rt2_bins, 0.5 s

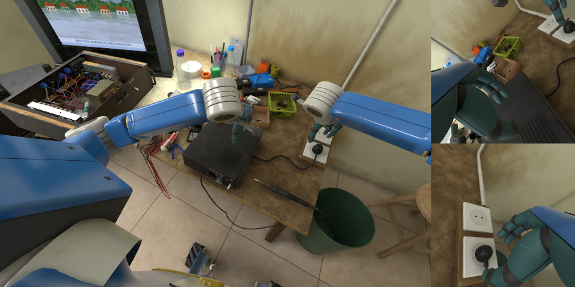R 671 -110 703, -1 0 -100, 73 -68 -1, 56, tips 15 11 124, 24 82 125, 6 82 125. L 515 132 766, 0 1 -100, -100 4 0, 44, tips 15 -18 124, 23 -76 125, 6 -76 125. Base. Camera 123 32 1211, 57 26 -78, 41 -91 0

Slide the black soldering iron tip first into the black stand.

0 142 116 103 128 129 116 106 128 128 128 128 128 128 128 128 128 116 38 96 129 128 127 139 128 128 128 128 128 128 128 128 128 128 128 128
